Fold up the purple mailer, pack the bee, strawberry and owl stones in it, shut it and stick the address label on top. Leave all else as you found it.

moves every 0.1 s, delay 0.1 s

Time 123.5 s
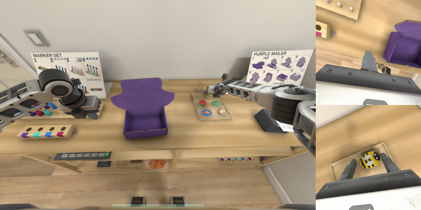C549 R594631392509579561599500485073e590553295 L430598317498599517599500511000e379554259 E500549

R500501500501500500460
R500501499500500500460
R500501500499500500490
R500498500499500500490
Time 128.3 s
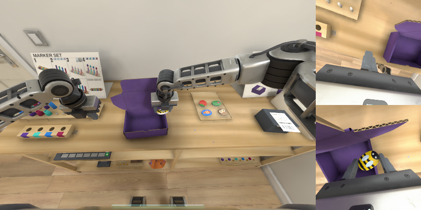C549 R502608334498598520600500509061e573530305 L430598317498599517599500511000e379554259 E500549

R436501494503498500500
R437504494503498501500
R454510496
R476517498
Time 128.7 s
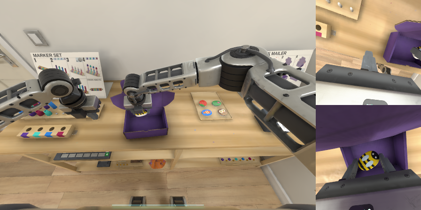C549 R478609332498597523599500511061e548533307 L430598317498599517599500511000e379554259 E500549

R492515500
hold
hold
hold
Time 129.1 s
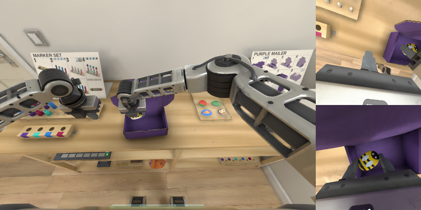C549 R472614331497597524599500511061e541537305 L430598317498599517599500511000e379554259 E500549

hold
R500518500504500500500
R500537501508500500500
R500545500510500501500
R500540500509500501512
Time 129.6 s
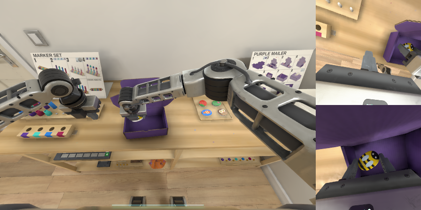C549 R472621331497596529599500511061e539541305 L430598317498599517599500511000e379554259 E500549

R499525499505499501500
hold
hold
R500497500
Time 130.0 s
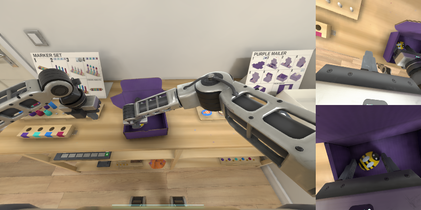C549 R472633331496593537599500512073e537547303 L430598317498599517599500511000e379554259 E500549

R500486500498500500500
R501472500496500499500
R502456501493500499500
R506447501491501499497
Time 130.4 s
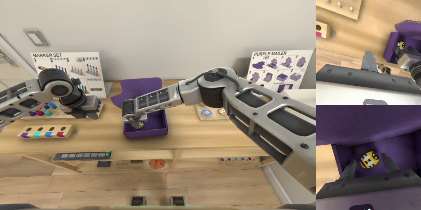C549 R472626331496594535599500512073e538543304 L430598317498599517599500511000e379554259 E500549

R524456502492502499500
R544473504493502499500
R556488506495503500500
R560496506496504500495
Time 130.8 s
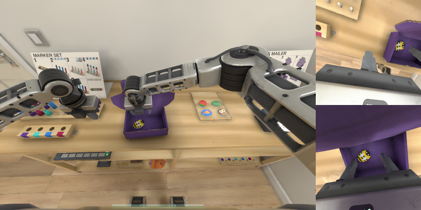C549 R482609332498597524600500510070e551532307 L431598317498599517599500511000e379554259 E500549

R562500505497504500500
R562501505497503500500
R562501506497503500500
R562500506497504500495
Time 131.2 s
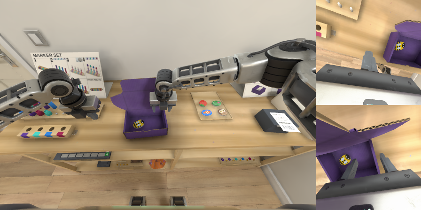C549 R508608335498598519600501505065e574530305 L430598317498599517599500511000e379554259 E500549

R561500506497504500500
R561501507498504500500
R559502514499505500500
R556502523500508499500
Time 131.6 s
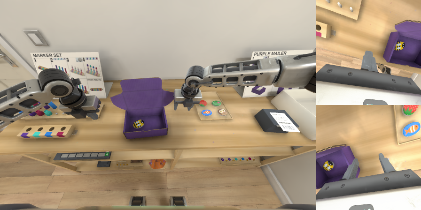C549 R534608338498599516600502499060e595529296 L430598317498599517599500511000e379554259 E500549

R551503534502511498500e512500491
R546505541503513498500e503501498
R544505544504513498500
R544507544504513498500
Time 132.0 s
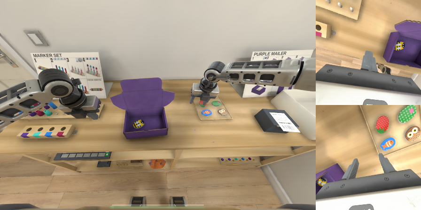C549 R557609351502598518599501484060e601530292 L430598317498599517599500511000e379554259 E500549

R540515541504512498500
R534524535504510499500
R519528521503506499500
R506526507
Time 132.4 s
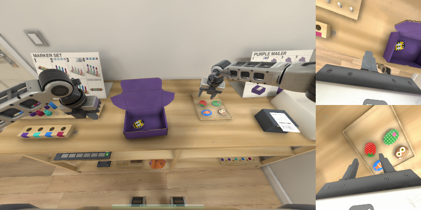C549 R574616368507597522594500467060e597536295 L430599317498599517599500511000e379554259 E500549

R499516501
R499506500
hold
hold
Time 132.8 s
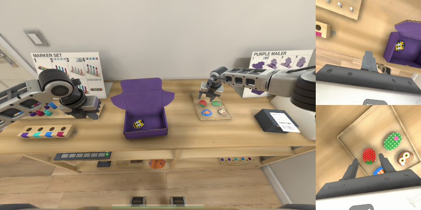C549 R576623370509597523594500465060e594540296 L430598317498599517599500511000e379554259 E500549

R500510500
R500520500
R499526500
R499523501
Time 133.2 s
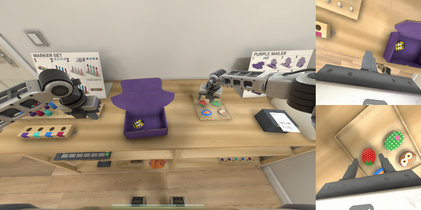C549 R576627370509597523594500465060e593542296 L430598317498599517599500511000e379554259 E500549

R500514500
R499505500500500500460
R500500500500500500460
R500500500500500500460
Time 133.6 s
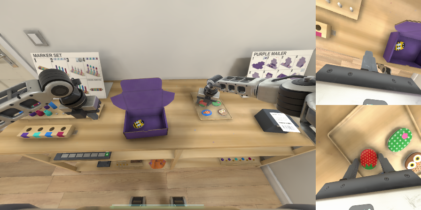C549 R575634370509597523594500465048e590547297 L430598317498599517599500511000e379554259 E500549

R500500500500500500490
R500497500500500500490
R500486500500500500490
R500472500
R496457496500499501500
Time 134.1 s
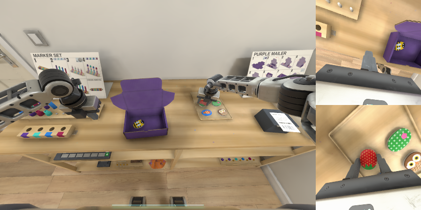C549 R575631370509597523594500465048e591545296 L430599317498599517599500511000e379554259 E500549

R491450490499497501500
R478460478497494501500e516472492
R466475466496490501500e513478492
R459487459496488501500
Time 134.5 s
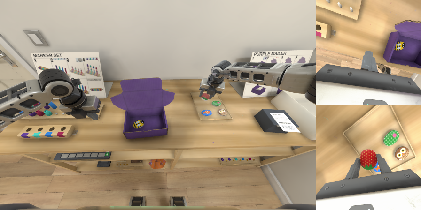C549 R571613365506597522595501470048e598534294 L430598317498599517599500511000e379554259 E500549

R457492458496487501500
R456496458496487502500
R454496461496488502500
R450497468498489501500
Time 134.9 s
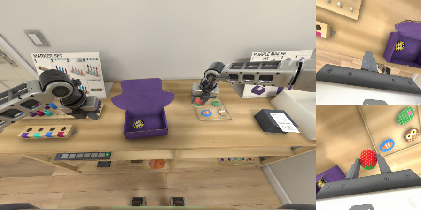C549 R553609348501598518599501488048e601530292 L430599317498599517599500511000e379554259 E500549

R445498477500491500500
R442499486502493500500e466499521
R441499492503495500500e459498522
R441499495503495500500
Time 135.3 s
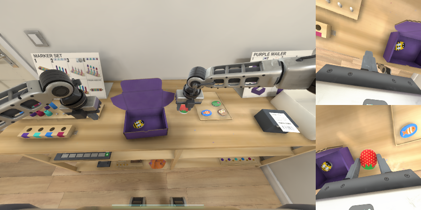C549 R530608337499599517600501501048e592529298 L430599317498599517599500511000e379554259 E500549

R441500496503495500500
R441502496504495500500
R444505495504496500500
R462512497503497500500
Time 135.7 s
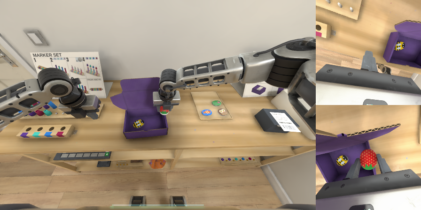C549 R505608335498598522600500509048e571530306 L430598317498599517599500511000e379554259 E500549

R482517499
R496513500
hold
hold
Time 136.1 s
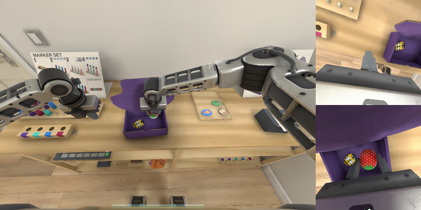C549 R494613334497597524599500511048e561534307 L430598317498599517599500511000e379554259 E500549

hold
R500500500
hold
R500511500
R500529500
R500543500
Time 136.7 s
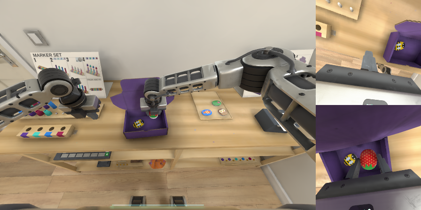C549 R494615334497597524599500511048e561535307 L430598317498599517599500511000e379554259 E500549

R500546499
R500536499500500500512
R501517500
hold
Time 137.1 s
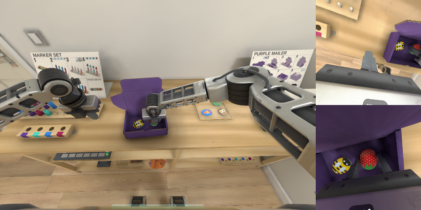C549 R494633334498597524599500511060e557545306 L430598317498599517599500511000e379554259 E500549

hold
R500492500
R500478500
R500461500
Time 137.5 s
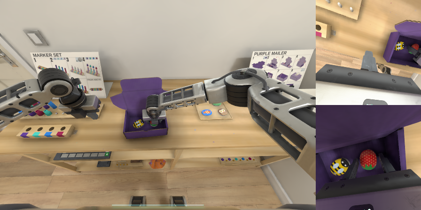C549 R494632334498597524599500511060e558545306 L430598317498599517599500511000e379554259 E500549

R502446500
R515448502500503500500
R536464506499508500500
R554482509498511501500
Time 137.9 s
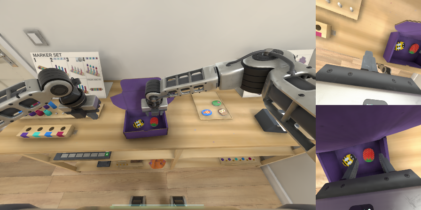C549 R497613334498597524600500510060e564533307 L431598317498599517599500511000e379554259 E500549

R562495511498513501500
R564501511498513500500e546495484
R564503510498513500500e542496482
R564503510498514500500e539498480
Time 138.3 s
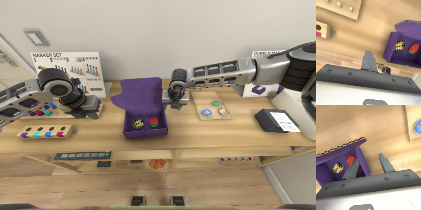C549 R521609339501598522600501492060e584530302 L430598317498599517599500511000e379554259 E500549

R564504510498514500500e537500478
R564503511498514500500e533501478
R564502511498514500500e528500477
R564503510498513501503e525501479
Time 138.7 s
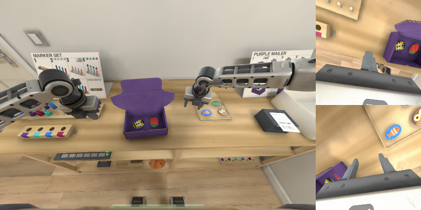C549 R549610343504598519596501471060e600530292 L430599317498599517599500511000e379554259 E500549

R564503511498513500500e522501480
R564502511498514500500e517502484
R564502510498514500500e514502485
R561508509499513500500e510505488
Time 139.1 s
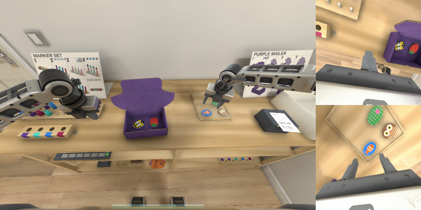C549 R577611348507599514588501453063e610530284 L430598317498599517599500511000e379554259 E500549

R556517509499512500500
R541524507499508500500
R520527503499504500500
R504522501
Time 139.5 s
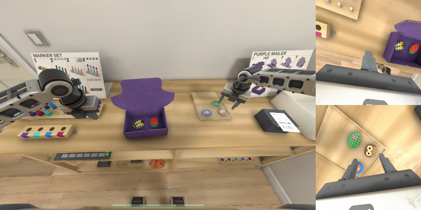C549 R600618351508599511579500439063e612534281 L430598317498599517599500511000e379554259 E500549

R499511501
hold
hold
hold
hold
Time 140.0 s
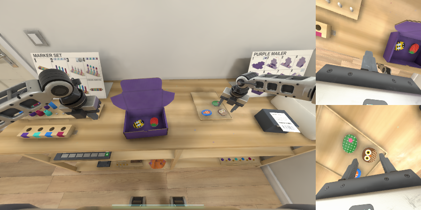C549 R601623352508599511578500438063e610537283 L430598317498599517599500511000e379554259 E500549

R500510499500503500500
R501520499500506500500
R501525499500507500500
R500522500501506500500
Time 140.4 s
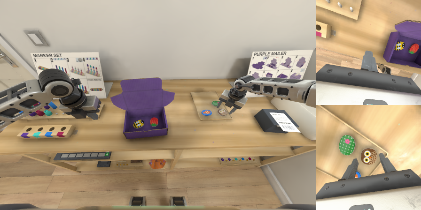C549 R601629351509599510575500433063e609539284 L430598317498599517599500511000e379554259 E500549

R500514500501504499500
R500505500500501499460
R500500500500500500460
R500499500500500500460
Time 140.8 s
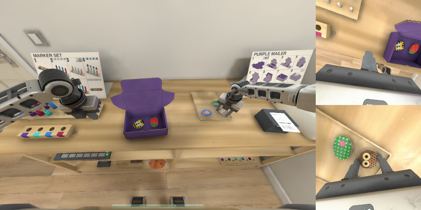C549 R601634351510599510571500430052e607542285 L430598317498599517599500511000e379554259 E500549

R500499500500500500490
R500497500500500500490
R500486500500500500490
R499472500
R494457498500499500500
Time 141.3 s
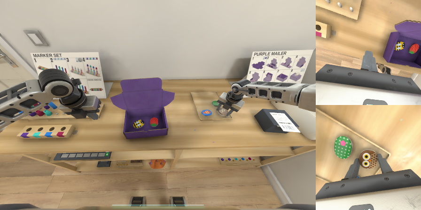C549 R601631351510599510571500430052e608541284 L430598317498599517599500511000e379554259 E500549

R486451496500497501500
R469461492500493500500e506478495 Le500500500
R453478488499490500500e499484503
R444491486499488500500
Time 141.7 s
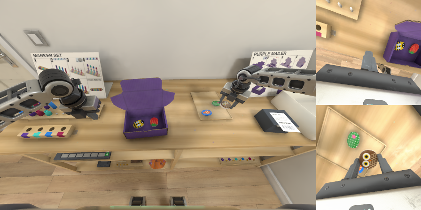C548 R594614350509599511575500434052e612532281 L430598317498599517599500511000e379554259 E500549

R442496485500487500500
R441498485500487500500
R442498485500488501500
R442498485499488501500
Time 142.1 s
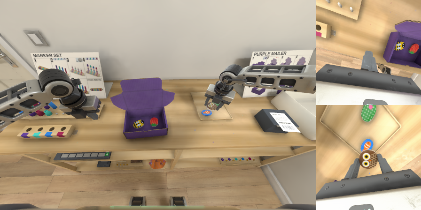C549 R573611344508599512585500447052e609529285 L430598317498599517599500511000e379554259 E500549

R442498484499487500500e477498520
R441498484500487500500e472498522
R441498484500487500500e470498521
R442498485500487500500e466500521
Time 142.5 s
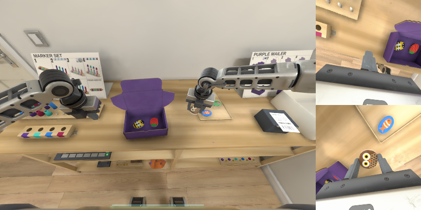C549 R548610337506599513593499464052e599529293 L430599317498599517599500511000e379554259 E500549

R442498485500487500500e464502520
R442497485500487501500e461502518
R442498485500488501500e459501516
R442498485500488500500
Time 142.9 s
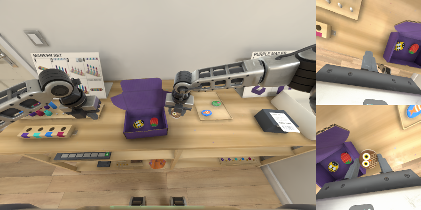C549 R520609330503599514599499485052e583529302 L430599317498599517599500511000e379554259 E500549

R441498484500487500500
R442500484500487500500
R446503486500488501500
R463510490500492501500
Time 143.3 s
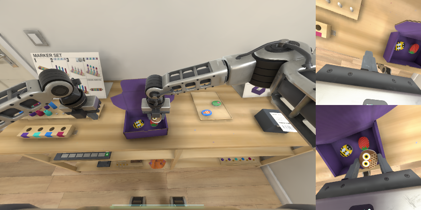C549 R495609323500599514600499503052e562531307 L430598317498599517599500511000e379554259 E500549

R482517495500496501500
R495513499
hold
hold
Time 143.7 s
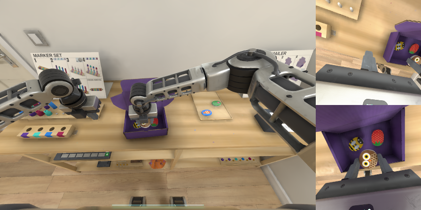C549 R484614320498599514599500511052e553535307 L430598317498599517599500511000e379554259 E500549

hold
hold
R500519500
R500539500
R500549500
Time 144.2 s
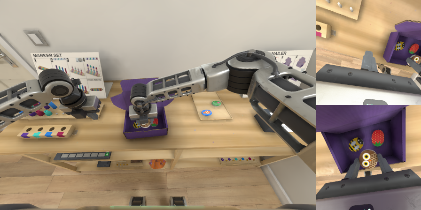C549 R484617320498599514599500511052e553537307 L430598317498599517599500511000e379554259 E500549

R500544500500500500512
R500527499
R500509500
hold
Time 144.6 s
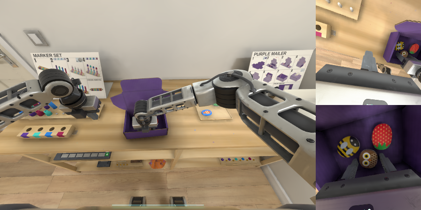C549 R484634320499599513599500511064e549547305 L430598317498599517599500511000e379554259 E500549

R500497500
R500486500
R500473500
R500458500
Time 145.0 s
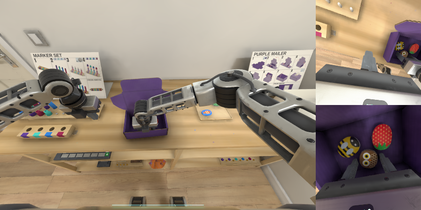C549 R484632320498599513599500511064e550546305 L430599317498599517599500511000e379554259 E500549

R503449500501500500491
R516451503503500500500
R531461506506500500487
R545476509509500501500
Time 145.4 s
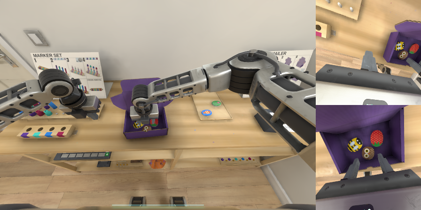C549 R485615320498599515599500511055e556534307 L431599317498599517599500511000e379554259 E500549

R553488511510500501487
R556493511511500501500
R556493512511500501486 L500500502501500500500
R556494512512500501500e551490478 L501502512506501500500
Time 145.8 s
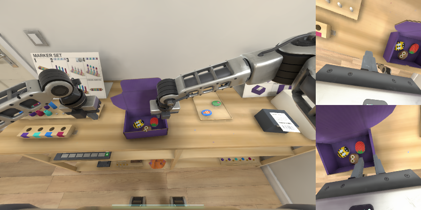C549 R508605325496595530599500512029e577526304 L430599317498599517599500511000e379554259 E500549

R552494516512500501493 L502504524513503501500
R537496530514497502500 L503505537520505501500
R521498546517495502494 L503506546525506501500
R504499556518493502500 L504506550527506501500
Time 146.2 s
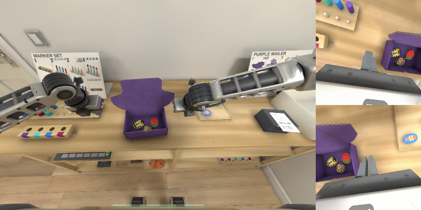C548 R529603334493588548599501513006e597524295 L431600327498594534600499507000e379556259 E500549

R494499557517493503500 L505505548526506501500
R491499547513494503500 L504503538522505501500
R493500532509495502500 L503502526516503500500
R495499516 L501501514508502500500
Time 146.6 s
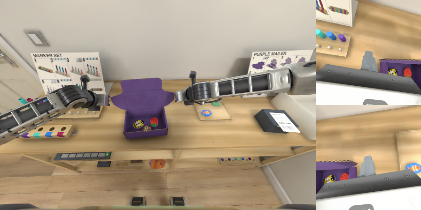C549 R529602356484574566597500523000e597529295 L433602346501576565600500498000e382561258 E500549

R498500505502499500500
L500500500501500500500
hold
hold
